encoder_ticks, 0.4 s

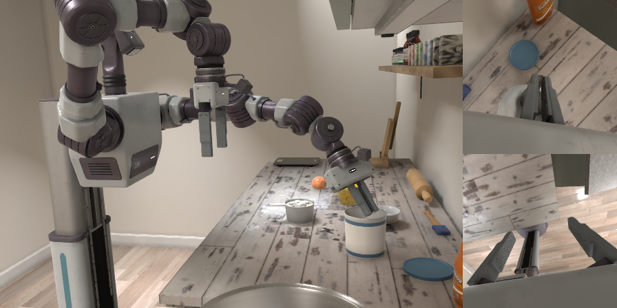R joints 153 37 -127 111 -80 46 152, 423 -258 312, 0 0 -100, 0 -100 0, 104. L joints 98 -17 -125 28 -39 23 -87, 762 -130 121, 48 -35 -81, -82 -50 -27, 8. Torso joints 741. Camera 704 -1183 470, -25 95 -18, 97 25 -5
3784,2467,606,3313,1134,2567,3778,104,3167,1856,624,2368,1605,2312,1059,8,741

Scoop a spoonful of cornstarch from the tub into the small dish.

3784,2467,606,3313,1134,2567,3779,104,3206,1836,566,2436,1605,2329,967,0,741
